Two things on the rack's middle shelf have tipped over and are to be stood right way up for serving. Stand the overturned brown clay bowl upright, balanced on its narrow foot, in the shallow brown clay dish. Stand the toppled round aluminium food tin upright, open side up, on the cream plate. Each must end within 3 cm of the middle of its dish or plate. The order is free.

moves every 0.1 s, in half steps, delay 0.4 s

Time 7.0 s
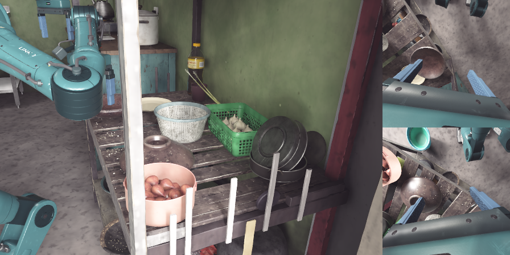C522 R429566454501600499407501537110e444539387 L376533537500600500407500537110e301489530

hold
R508504501 L502512499499496496500
R523508501e498492490 L507532495500490490500
R538514502e497482482 L509554496501482484500
R548520503e498476480 L514570495502476479500
R554522504e499474484 L514578495502474474500
R557522504e499484488 L512578496502474474500
R557520504502500499500e498494494 L512574499502472474500
R557522504 L511574502503472473500
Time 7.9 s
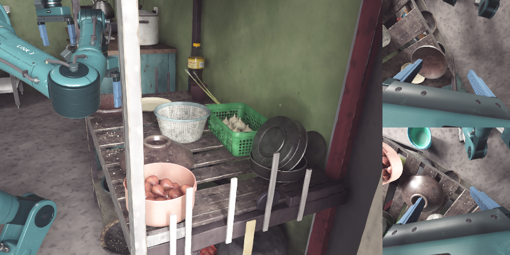C522 R434569454500600499407501537110e443538385 L377541536509600501404508528110e298492532

R557522504 L511570505502474472500
R557522504 L507568507500474473500
R557522504 L506566508502472474500
R557522504503500500500 L504564509502472474500
R557520504 L501562512502474474500
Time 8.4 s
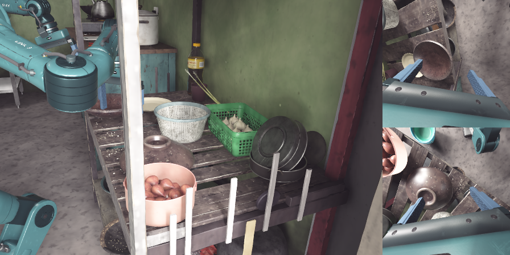C522 R449575455500600499407501537110e443534382 L381562536531595509405531505110e289503537

R557522504 L498562514502472474475
R552526505 L495560513502472474500
R547532504 L493558515502474474460
R534538503 L492552516503474476462
R518546502 L492546516504476478460
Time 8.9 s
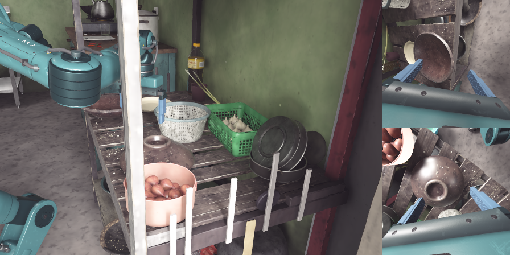C522 R464581456500600500407500537110e444533384 L382579538549585520416552483110e283514540

R506544501e505490507 L492534513502482482466
R500534500500502500500e503492505 L492524510501488487500
R500520500e501498502 L496514508503492493500
R500508500e500502500
Re500500500 L500500500500500500500
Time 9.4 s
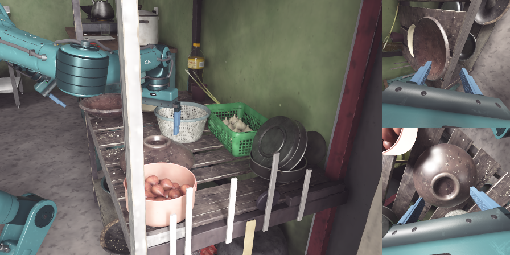C522 R473592457500600500407500536110e447528387 L380594542561572534437570466061e275534538

hold
L500500500
L507508507
L520520515500500500493
L532530521
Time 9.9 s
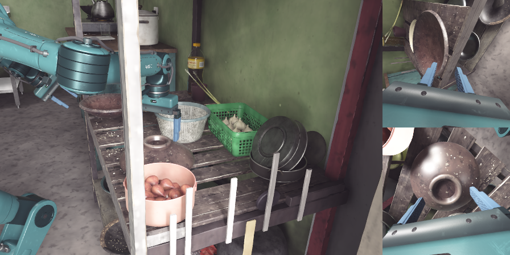C522 R473594457500600500407500537110e447528388 L379595543562570537440572465045e274537537

L538536522500500500494
L533534519
L524528513
L514516510
hold
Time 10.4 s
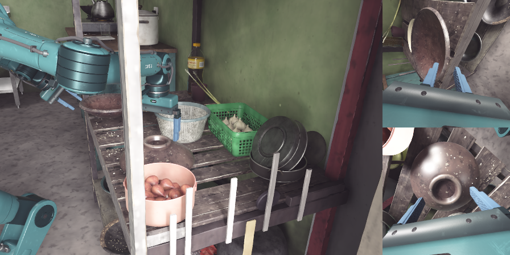C522 R473594457500600500407500537110e447528388 L384600546562570537440572465036e277538537

hold
L499500498500500500494
hold
hold
L500500500500500500494
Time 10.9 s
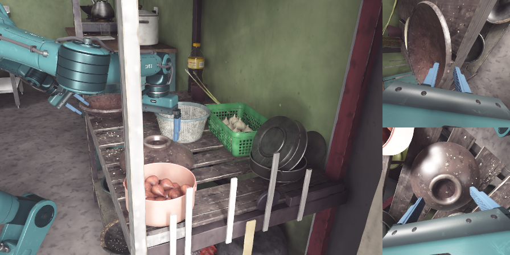C522 R473594457500600500407500537110e447528388 L389605549562570537440572465036e283542535

hold
L500500500500500500494
hold
L500500500500500500494
hold
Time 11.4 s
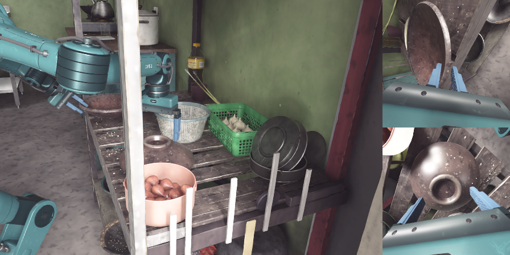C522 R473594457500600500407500537110e447528388 L388605549562570537440572465024e283542535

L500500500500500500496
hold
L500500500500500500497
hold
L500500500500500500497
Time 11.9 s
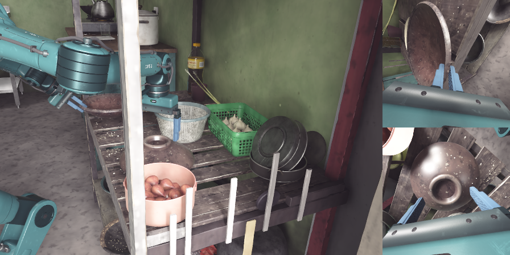C522 R473594457500600500407500537110e447528388 L389605549562570537440572465011e283542535

L500500500502500499497
L496500498503502500497
L488500494501502502497
L483500490
L479500488
L480500489503500500497
L483500490503500500524
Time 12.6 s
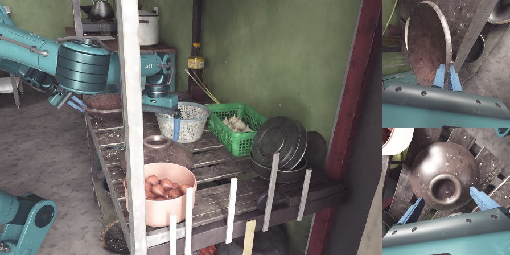C522 R473594457500600500407500537110e447528388 L388605549562569537441572464011e283542535

L489500495
L496500498500502500500
hold
L500500500500500500505
L493494497e498490504
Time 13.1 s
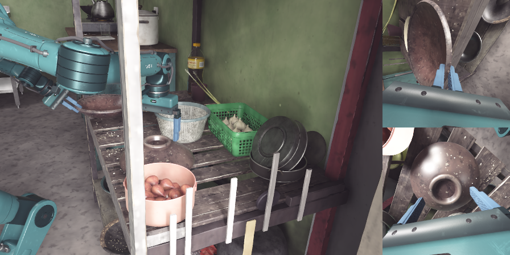C522 R473594457500600500407500537110e447528388 L384605546562569537440572464017e278543535

L486482490500500500504
L476468487
L470458482
L470458482
L477468484
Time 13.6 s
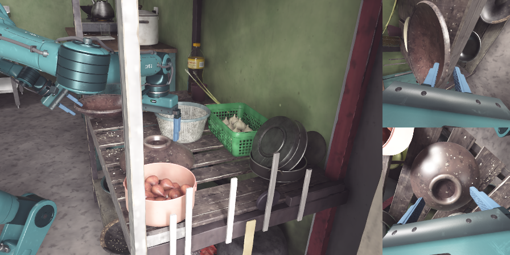C522 R473594457500600500407500537110e447528388 L383605545562569537440572464036e278542536

L486484490
L493492497500500500503
hold
hold
hold
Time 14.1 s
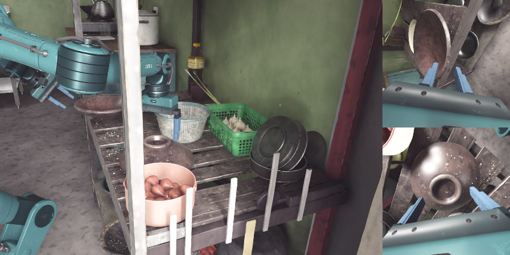C522 R473594457500600500407500537110e447528388 L376595541562569537440572465040e271537537

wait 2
R500504497
R501508494
R500510493
R500510493
R499510496
R499512498
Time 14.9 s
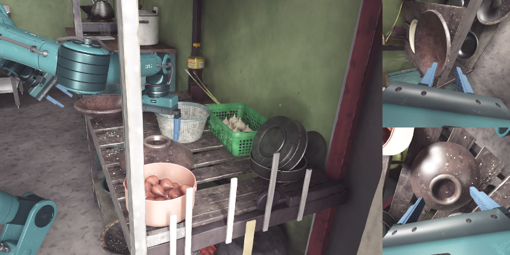C522 R473594457500600500407500537110e447528387 L375594541562569537440572465043e270536537

R500512500
R500512500
R500510500
R500508500
R501508502
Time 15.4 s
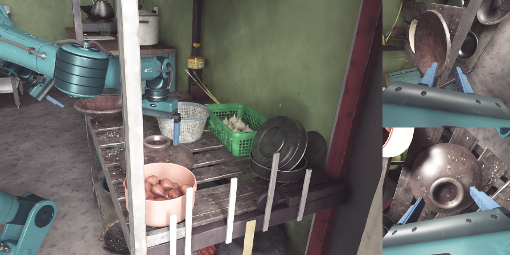C522 R473597455500600500407500537110e446529387 L375594541562569537440572465043e270537537

R500510500
R500510500
R500508500
R501508502
R500500500
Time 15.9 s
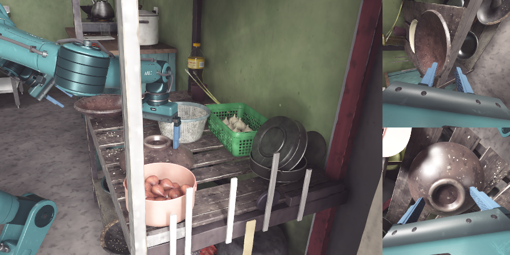C522 R473600455500600500407500537110e447529387 L375594541562569537440572465043e270537537

hold
hold
hold
hold
hold
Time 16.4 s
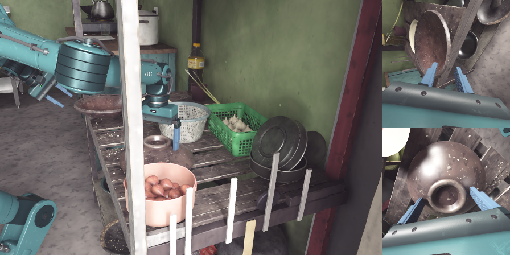C522 R473601455500600500407500537110e447528388 L375594541562569537440572465043e270537537

hold
R500498500500500500460
R500498500500500500460
R500500500500500500460
R500502500500500500460
R502506499500500500460
R502508499500500500460
R502508499501500502490
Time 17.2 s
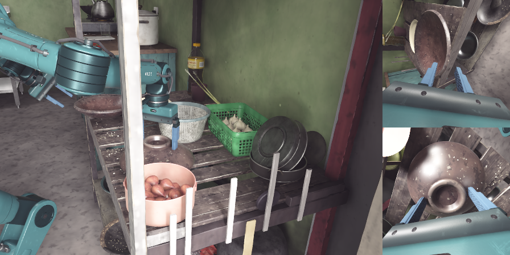C522 R473600455500600500407500537098e447529387 L375594541562569537440572465043e270536537

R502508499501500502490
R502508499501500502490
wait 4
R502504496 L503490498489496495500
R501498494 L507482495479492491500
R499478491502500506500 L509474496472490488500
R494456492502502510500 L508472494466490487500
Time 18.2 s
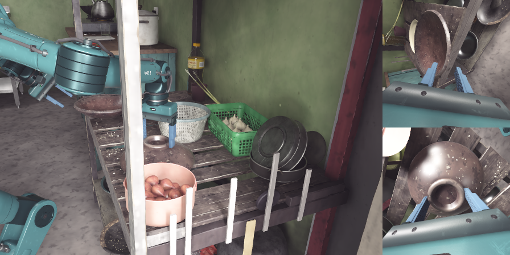C522 R473600456501600500407501537084e447529387 L375594541562569537440572465043e270537537

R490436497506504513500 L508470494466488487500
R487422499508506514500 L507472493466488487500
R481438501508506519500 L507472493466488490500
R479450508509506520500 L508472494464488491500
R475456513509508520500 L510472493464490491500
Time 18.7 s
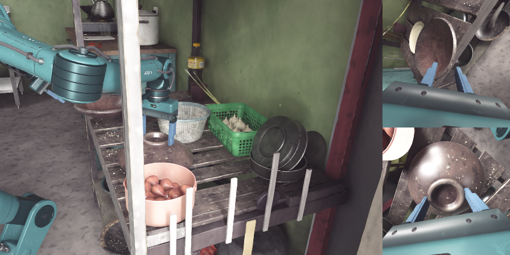C522 R472595454495600501408495538084e445531385 L377589540566570526450567445043e267535538

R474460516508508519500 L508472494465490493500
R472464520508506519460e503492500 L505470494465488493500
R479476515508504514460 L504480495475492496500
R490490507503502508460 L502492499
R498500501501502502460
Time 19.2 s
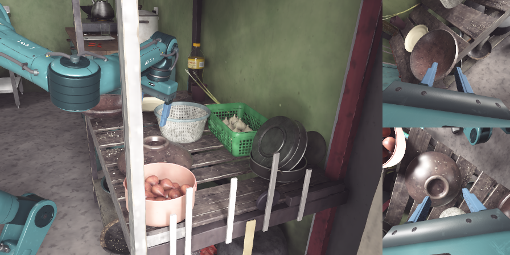C522 R467579456480597511413477543074e444534384 L379581538571570510463549421043e265534538

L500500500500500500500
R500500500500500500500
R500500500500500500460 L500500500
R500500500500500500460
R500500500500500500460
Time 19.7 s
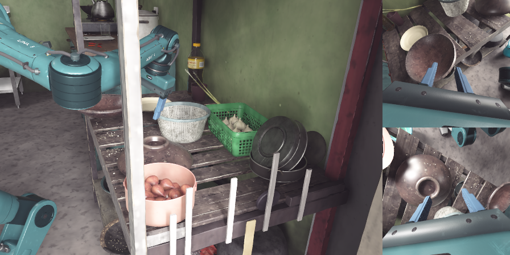C522 R463575459472595515416468545073e444534385 L380578537572569504468538413043e265533538

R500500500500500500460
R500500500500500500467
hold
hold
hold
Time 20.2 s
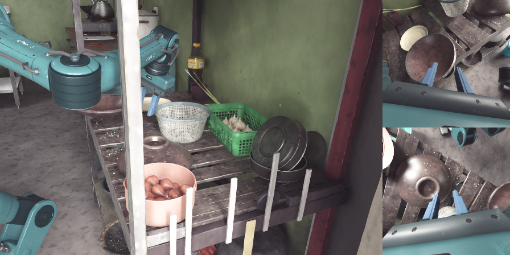C522 R463575459472595515416468544028e444534384 L380577537572569504468538413043e265533538

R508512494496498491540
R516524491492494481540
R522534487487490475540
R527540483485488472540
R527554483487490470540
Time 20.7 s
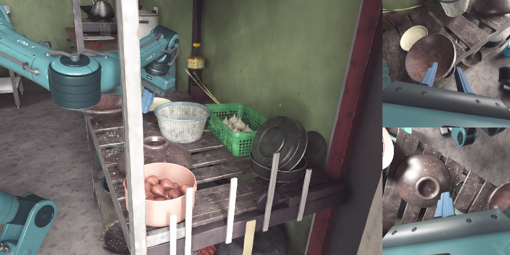C522 R463575458473595515416469545000e444534384 L380577537572569504468538413043e265533538

R524562486489492474540
R514558492491494484540
R506546498497498495540
R502528499500500500540
R500510500502500499540
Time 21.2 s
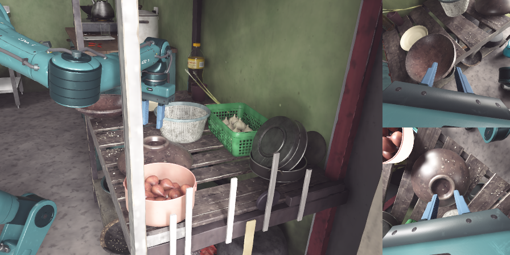C522 R470587455496600502408495539042e444533384 L380577537572569504468538413043e265533538

R500500500502500499537
R500500500500500500500
R500500500
hold
hold
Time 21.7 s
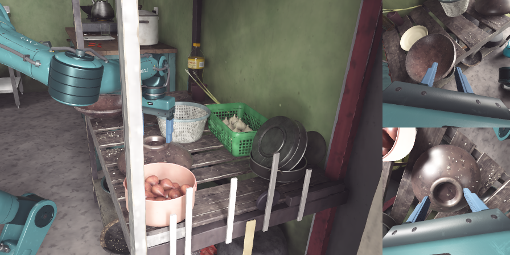C522 R471595454500600500407500537087e444532384 L380577537572569504468538413043e265533538

R500504500
R501508502
R503510500
R503512500
R503512500
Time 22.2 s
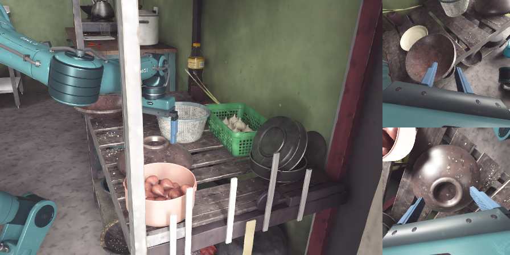C522 R471595454500600500407500537110e444532384 L380577537572569504468538413043e265533538

R501512502e504490502
R498510501
R500510500
R500510500
R500508500
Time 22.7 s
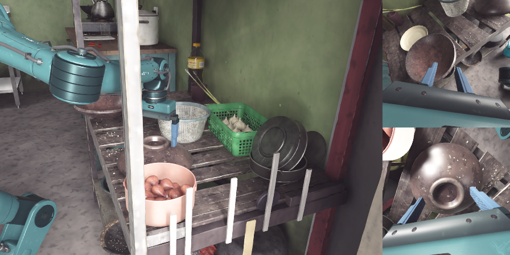C522 R472598454500600500407500537110e445532385 L380577537572569504468538413043e265533538

R500508500
R500508500
R500510500
R500508500
R500500500
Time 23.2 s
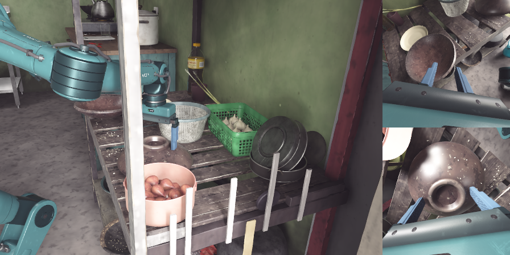C522 R472600454500600500407500537110e446530385 L380577537572569504468538413043e265533538

hold
hold
hold
hold
hold
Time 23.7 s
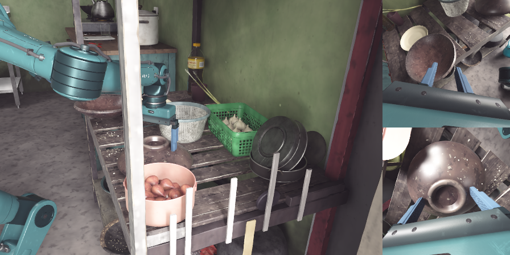C522 R472601454500600500407500537110e446530385 L380578537572569504468538413043e265533538

hold
R500498500500500500460
R500498500500500500460
R500498500500500500460
R500502500500500500460
R500504500500500500460
R502508499500500500460
R502508499501500502490
R502508499501500502490
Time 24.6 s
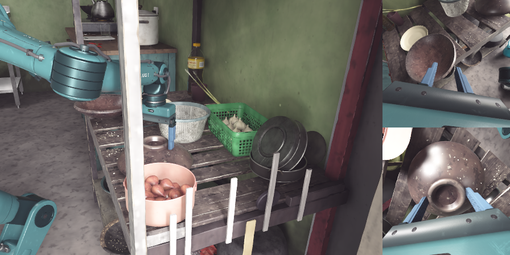C522 R472600454500600500407500537088e446530385 L380577537572569504468538413043e265533538

R502508499501500502490
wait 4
R502500496501502504500 L500488497487496499507
R498488494502502506500 L501474494474492498500
R491454491505504514500 L503464493466490497500
R484418494508506519500 L501462492464490498500
R479402505512508521500 L500462493463490499500
R472404512513510525500 L500464493463490499500
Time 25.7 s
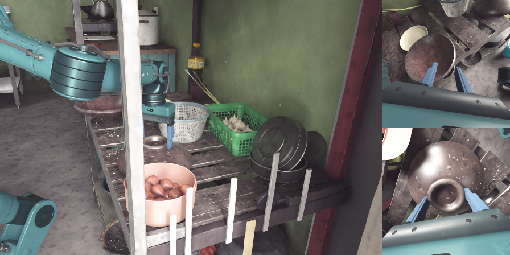C522 R472600454501600500407501537084e445531385 L380577537572569502469535411044e264533538

R466416521515510528500 L500466493461490500500
R460430530515510528500e505496507 L501466494462488502500
R455446537517510527500e503498505 L503466493463490504500
R453452541517510527500e503500505 L501468494463490504500
R451460544518510529500e503506508 L499468496462492505500
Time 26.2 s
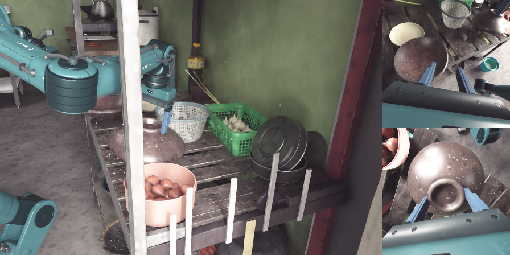C522 R467583454483598507411481542084e443535383 L380567535574566487478505402050e264532538

R447464547518510529500e501504504 L499468496462492505500
R445470551520512528500 L500470497463492506500
R440476554520512528500 L500472497462492509500
R438480558520510528500 L502472499462492509500
R435482560520510528500 L502472499464492511500
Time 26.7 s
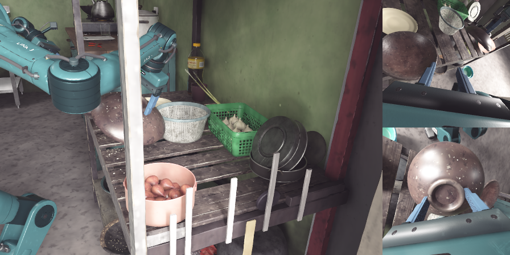C522 R455570463460589524424454546084e444536384 L380558534574561471488470405050e265532539

R433486562521512527500 L500472500464494511500
R429488567524512527500e496518505 L500474500463496514500
R428492568524510527500 L500476503463496514500
R426494569523510526500 L500476503464494515500
R428496568523510526500 L500476503466496514500
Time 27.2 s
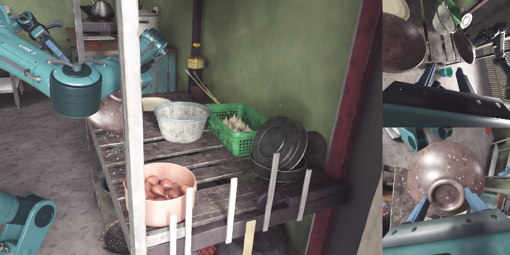C522 R437565480443569544446428543084e443540386 L381550533571554455500436423050e269531539

R429498569523510523500 L501478504467496516500
R427500571523510523500 L502480506465498517500
R429500567522510521500 L501480504465498517500
R443500555520508518500 L501482504472498515500
R459498539515506514500 L499486506479498512500
